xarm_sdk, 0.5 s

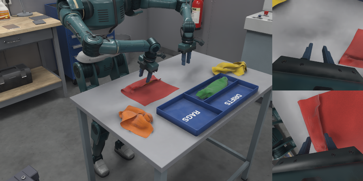R 380 5 55, -29 1 -96, 96 0 -29, 46. L 443 283 82, 1 0 -100, 1 -100 0, 34. Base. Camera 1268 -837 665, -65 57 -49, 67 75 -2
right.set_servo_cartesian([379.8, 5.4, 54.6, -163.0, -0.3, 89.8])
right.set_gripper_position(359)
left.set_servo_cartesian([442.8, 283.1, 82.5, 179.8, -0.6, 0.4])
left.set_gripper_position(260)
base.move(0.0, 0.0, 0.0)

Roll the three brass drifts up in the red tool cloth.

right.set_servo_cartesian([378.8, 5.0, 47.0, -162.9, -0.5, 90.0])
left.set_servo_cartesian([442.8, 285.5, 82.5, 179.9, -0.6, 0.4])
base.move(0.1, -0.1, 0.0)
